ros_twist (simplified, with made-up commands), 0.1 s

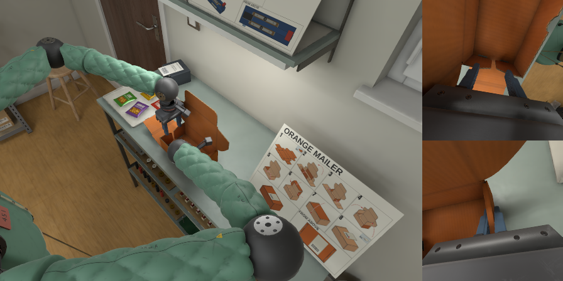R 761 -109 39, 58 -1 -82, 0 -100 2, 9. L 751 100 83, 0 0 -100, -100 -1 0, 57. Base. Camera 334 -595 948, 43 47 -77, 74 -68 0

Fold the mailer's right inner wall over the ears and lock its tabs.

right_twist: {linear: {x: 0.002, y: -0.001, z: -0.010}, angular: {x: 0.04, y: 0.06, z: -0.01}}
right_gripper: {position: 0.019}
left_twist: {linear: {x: 0.000, y: 0.000, z: 0.000}, angular: {x: 0.00, y: 0.00, z: 0.00}}
left_gripper: {position: 0.058}
cmd_vel: {linear: {x: 0.000, y: 0.000}, angular: {z: 0.00}}
